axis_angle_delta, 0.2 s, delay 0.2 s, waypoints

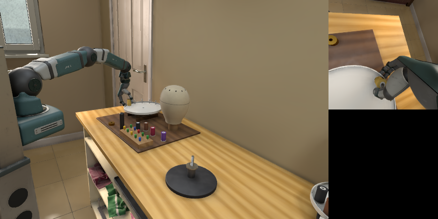R 725 18 882, 4 -60 -80, -5 80 -60, 38, tips 15 19 124, 24 72 125, 6 71 125. Camera -417 -800 1308, 85 42 -32, 45 -89 3

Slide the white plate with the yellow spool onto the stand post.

position: 0.0 0.0 0.1; rotation: 0.35 -0.31 0.88 0.3; gripper: 2.2; thumb: 0.1 1.2 -0.2; index: -0.1 -1.0 -0.2; middle: 0.0 -0.9 -0.3
